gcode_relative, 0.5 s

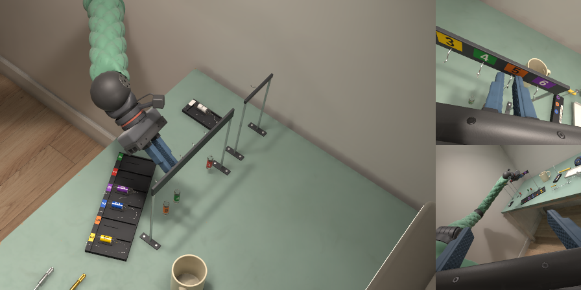R 551 -111 399, -6 100 -7, 90 2 -43, 110. L 600 985 227, 51 64 -57, 84 -52 17, 14. Camera 1510 916 1555, -59 11 -80, 4 99 11

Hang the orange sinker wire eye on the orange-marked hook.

T2 G91 G1 X-6.1 Y-7.1 Z6.4
